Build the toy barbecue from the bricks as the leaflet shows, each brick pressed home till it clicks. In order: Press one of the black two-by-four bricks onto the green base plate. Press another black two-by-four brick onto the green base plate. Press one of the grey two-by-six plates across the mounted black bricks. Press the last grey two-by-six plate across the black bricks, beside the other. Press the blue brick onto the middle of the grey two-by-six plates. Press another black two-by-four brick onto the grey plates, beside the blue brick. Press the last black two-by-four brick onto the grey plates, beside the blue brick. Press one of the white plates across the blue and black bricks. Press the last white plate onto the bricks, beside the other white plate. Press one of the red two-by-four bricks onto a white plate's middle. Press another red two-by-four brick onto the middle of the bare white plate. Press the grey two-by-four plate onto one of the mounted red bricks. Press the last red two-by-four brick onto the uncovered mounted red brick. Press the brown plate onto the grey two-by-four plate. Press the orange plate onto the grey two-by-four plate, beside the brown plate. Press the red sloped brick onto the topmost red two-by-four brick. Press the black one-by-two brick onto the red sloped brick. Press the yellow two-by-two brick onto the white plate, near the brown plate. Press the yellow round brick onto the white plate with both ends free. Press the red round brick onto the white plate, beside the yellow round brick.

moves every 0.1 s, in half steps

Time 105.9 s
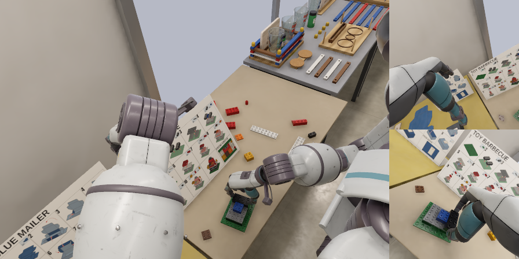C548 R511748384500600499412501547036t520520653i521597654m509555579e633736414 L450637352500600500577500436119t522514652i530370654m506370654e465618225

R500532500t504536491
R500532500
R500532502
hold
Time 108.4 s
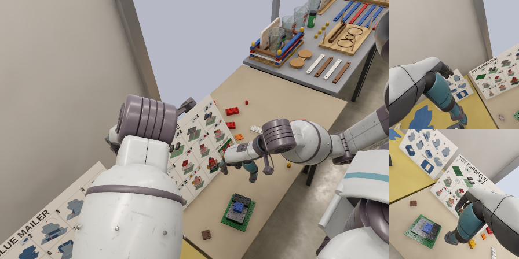C548 R509714391500600499409501541050t521510654i521606654m509554593e614733420 L449637352500600500577500436119t522514652i530370654m506370654e465618225

R469394586500476498500e428454570
R466398594500474500500e433448576
R464396598500472500500
R466398600500472500500e450420607
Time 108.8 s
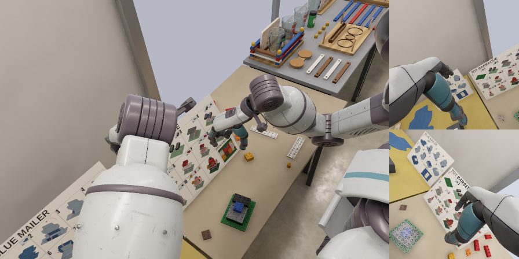C548 R502693410501600499403501523050t521510654i521606654m509554593e600723435 L449638352500600500577500436119t522514652i530370654m506370654e465618225

R464398600500472500500e475384649
R466408602500472500500e508354673
R466420602498474502500e523360648
R468442602498474502500e524404594
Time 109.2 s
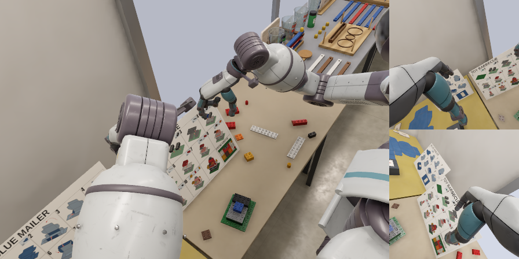C548 R495675430501600500400501503050t521510654i521606654m509554593e598697465 L449638353500600500577500436119t522514652i530370654m506370654e465618225

R466462598498474502500
R464482598498472502500
R464494598500472502500
R464504600500472502500
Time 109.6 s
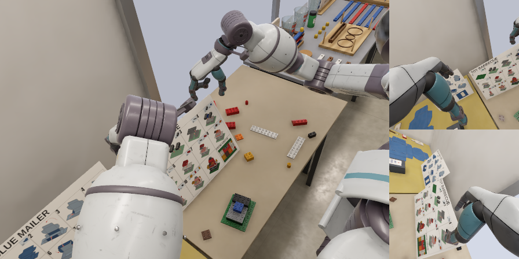C548 R488671450500600500401500483050t521510654i521606654m509554593e600687473 L449638352500600500577500436119t522514652i530370654m506370654e465618225

R466506600500474502500
R466514600500474502500
R466520598500472502500
R466534598500472502500
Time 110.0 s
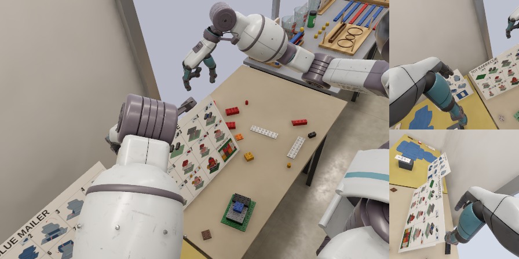C548 R482674470500600499406499465050t521510654i521606654m509554593e598682476 L449637352500600500577500436119t522514652i530370654m506370654e465618225

R464544598500472502500
R464560598502474500500
R466570596502474500500
R468582592502474502500
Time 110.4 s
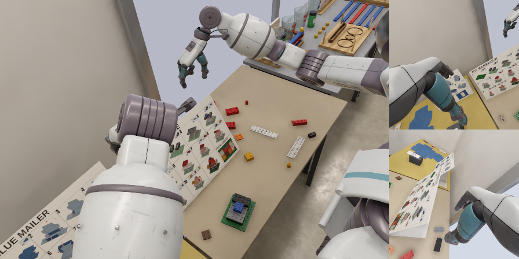C548 R475686489500600498415499448050t521510654i521606654m509554593e592678476 L449638352500600500577500436119t522514652i530370654m506370654e465618225

R471584580502476502500
R481558549
R493524518
hold
